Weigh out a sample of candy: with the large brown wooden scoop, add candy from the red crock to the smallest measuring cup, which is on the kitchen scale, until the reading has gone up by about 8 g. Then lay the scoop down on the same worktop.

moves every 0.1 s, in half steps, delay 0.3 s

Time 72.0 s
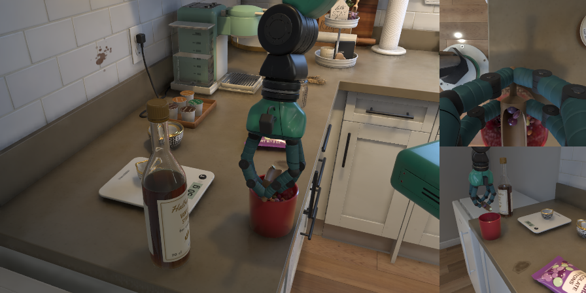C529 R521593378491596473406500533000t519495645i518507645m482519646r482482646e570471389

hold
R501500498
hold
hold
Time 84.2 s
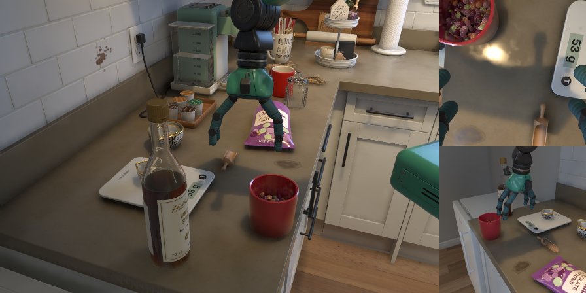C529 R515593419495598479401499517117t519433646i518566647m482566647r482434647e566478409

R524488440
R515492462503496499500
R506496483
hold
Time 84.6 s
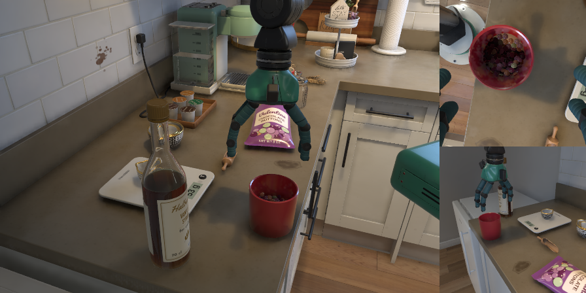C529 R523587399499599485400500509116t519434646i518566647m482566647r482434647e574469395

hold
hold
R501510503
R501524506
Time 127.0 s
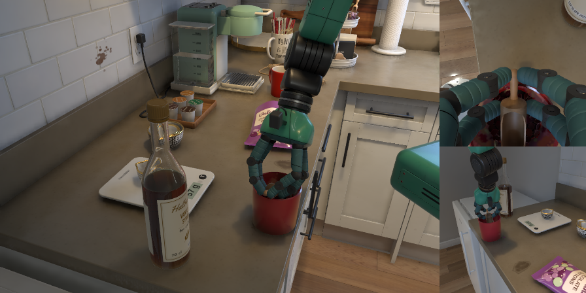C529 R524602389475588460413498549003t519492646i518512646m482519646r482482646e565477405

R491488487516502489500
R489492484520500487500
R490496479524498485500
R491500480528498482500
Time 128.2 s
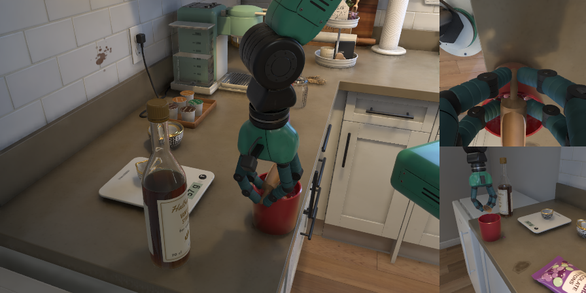C529 R521598382507599515409500542003t519492646i518512646m482519646r482482646e563475377

R499502497510498495500
R500502500
hold
hold
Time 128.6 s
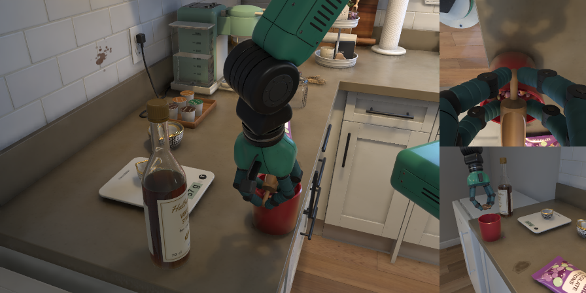C529 R521598381514594531407501537003t519492646i518512646m482519646r482482646e559479370

R503494499493494500500
R507486500486486500500
R512476503477478499500
R517470504468472498500
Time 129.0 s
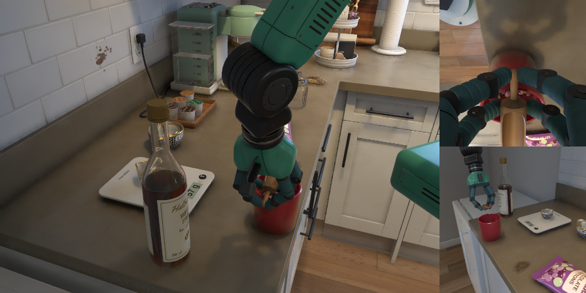C529 R521598381514594531407502537003t519492646i518512646m482519646r482482646e558480369

R517466504465470499500
R516466505462468500500
R518468505462468500500
R518472505462468500500
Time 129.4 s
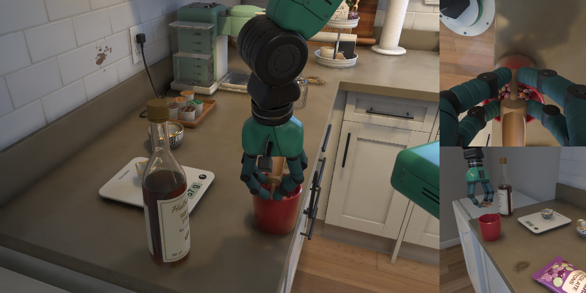C529 R524593381510598515402507519003t519492646i518512646m482519646r482482646e564474374

R518476505463466498500
R518480505463466498500
R519488503462466500500
R521494504462466500500
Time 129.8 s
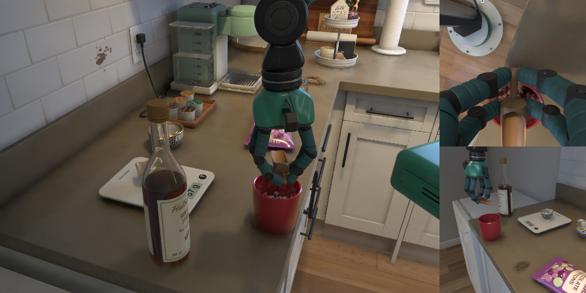C529 R528586381510599490401509494003t519492646i518512646m482519646r482482646e572469383

R523500505463466498500
R521504504465468499500
R518506502472476499500
R513504501481484500500
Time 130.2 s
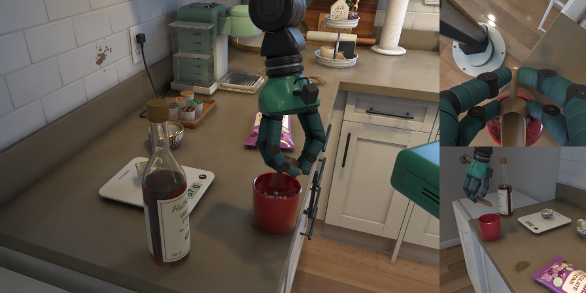C529 R532584381516593467406505468003t519492646i518512646m482519646r482482646e572469390

R507502500491492499500
hold
hold
R500500500500500500500
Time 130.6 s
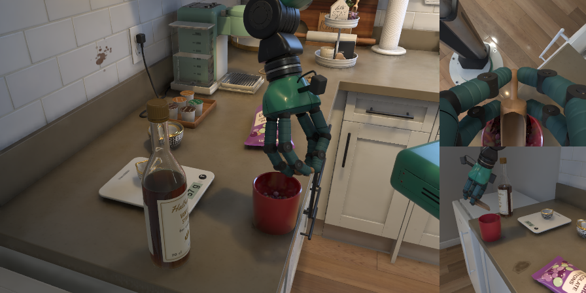C529 R536584381522586454412498453003t519492646i518512646m482519646r482482646e569473396

R499500502498500499500
R498502503492500497500
R496504507484500492500
R493506515474500486500
R491508518464500482500
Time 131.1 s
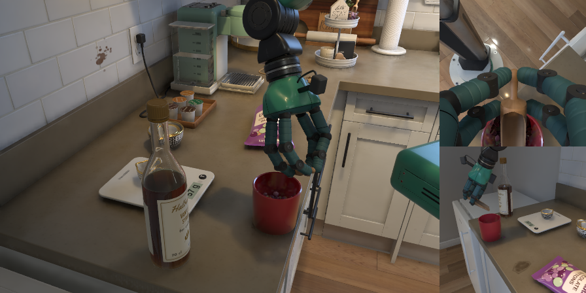C529 R536584381523585453412498453003t519492646i518512646m482519646r482482646e568473397

R490510520460500481500
R490512520460500481500
R490522520464502482500
R490532520466500483500
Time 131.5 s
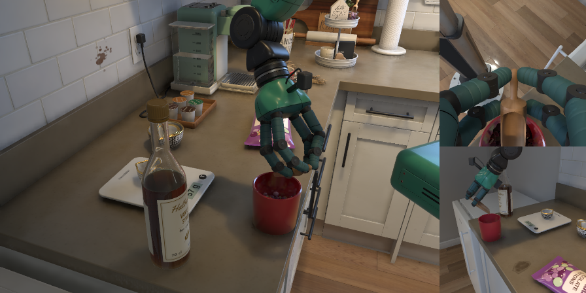C529 R535585383531573439412498453003t519492646i518512646m482519646r482482646e561481405

R490538520467500484500
R490542520471500486500
R492544516480500490500
R496542510
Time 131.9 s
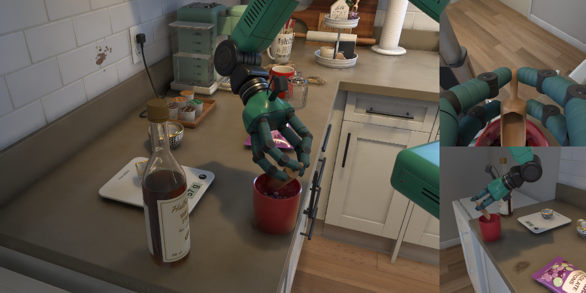C529 R533589387539549422411497454003t519492646i518512646m482519646r482482646e550498416

R498532503502500501500
R499524502507500504500
R499514502518500509500
R501508503527500513500
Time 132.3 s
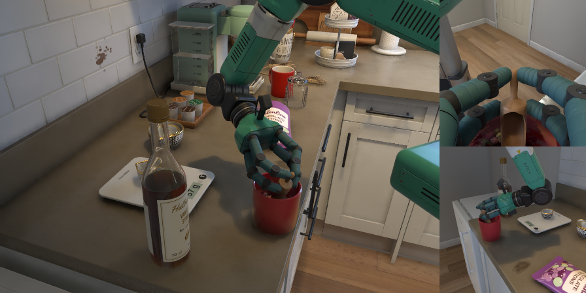C529 R531597390542534416411497454003t519492646i518512646m482519646r482483646e544515422

R500508500533500516500
R500508500533500516500
R500508500527500513500
R499508497521500508500
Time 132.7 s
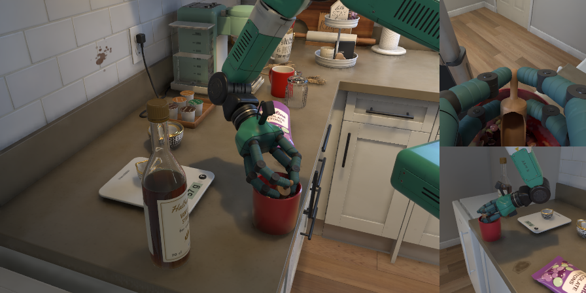C529 R531601391540546420411496454003t519492646i518512646m482519646r482483646e545511421

R498508499514500504500
R499508502
R499506502503500499500
R499502502
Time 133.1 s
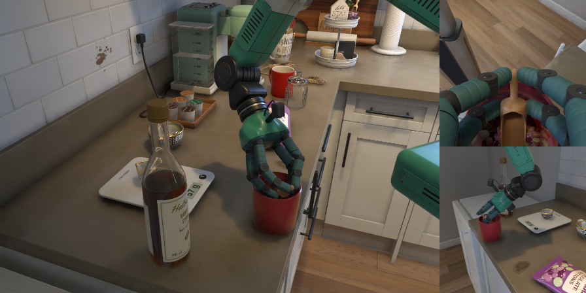C529 R531602390534563431412496453003t519492646i518512646m482518646r482483646e549500416

R499504502502500501500
R498506503
R498504503503500499500
R498502503503500499500
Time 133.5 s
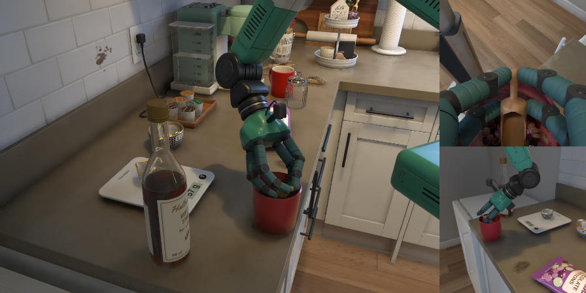C529 R531602391533566433411497454003t519492646i518512646m482518646r482483646e549499415

R498504503
R498506503502500501500
R498504503
R497502505502500501500
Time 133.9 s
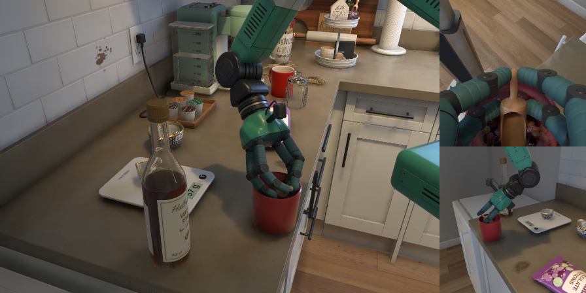C529 R531602391533567434411497454003t519492646i518512646m482518646r482483646e550498415

R497504505502500501500
R497506505
R498506503502500501500
R497504505
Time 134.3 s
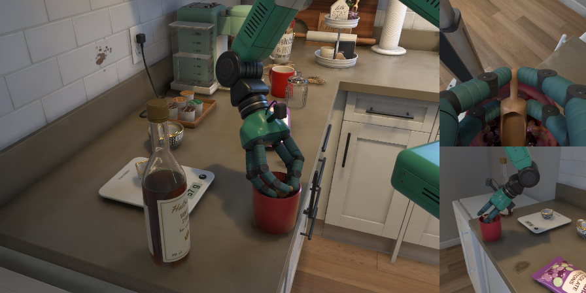C529 R530602391532568434412497453003t519492646i518512646m482518646r482483646e550498415

R497504505502500501500
hold
hold
hold
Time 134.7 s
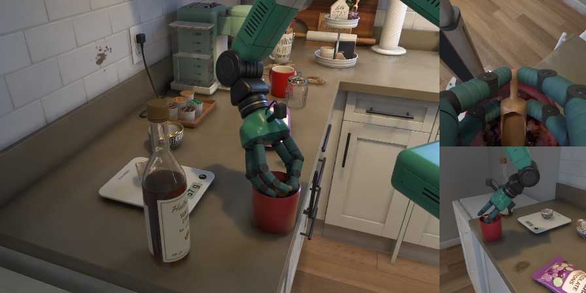C529 R530602392532569435412497453003t519492646i518512646m482518646r482483646e550498415

hold
hold
hold
hold
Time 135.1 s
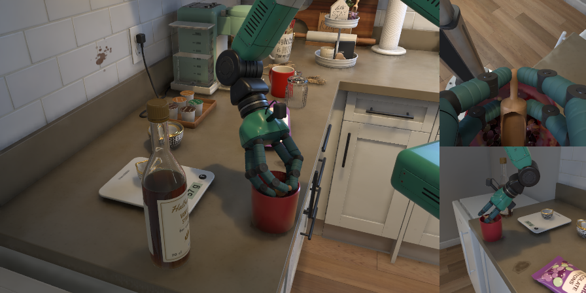C529 R530603392532569435412497453003t519492646i518512646m482518646r482483646e550498414

R499502502508500503500
R499502502517500506500
R501500498526500512500
R504496493531502515500
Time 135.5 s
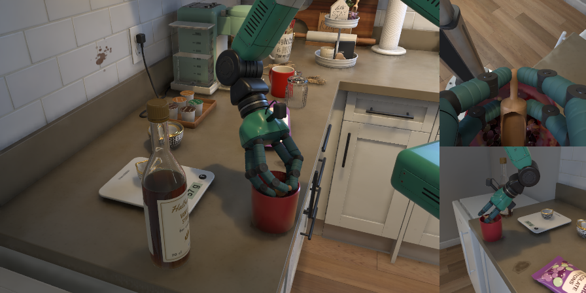C529 R530603392532569435412497453003t519492646i518512646m482518646r482483646e550498414

R505492489533500516500
R506488487533500516500m500484494r500515494
R504486486533500516500
R506484487531500515500
